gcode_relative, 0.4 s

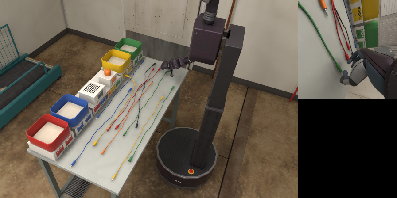R 306 -233 29, -6 -54 -84, 99 -11 1, 13, tips 14 21 90, 14 57 91, 5 37 62, -8 34 55, -18 33 50. Base. Camera -38 1313 1262, 21 -68 -70, -94 -33 4

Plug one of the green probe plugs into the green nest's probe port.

G91 G1 X-0.7 Y0.0 Z-22.3 A0.1 B0.7 C0.5 S5.9
M100 (thumb) 0.0 5.0 0.0
M100 (index) 0.2 -5.9 0.1
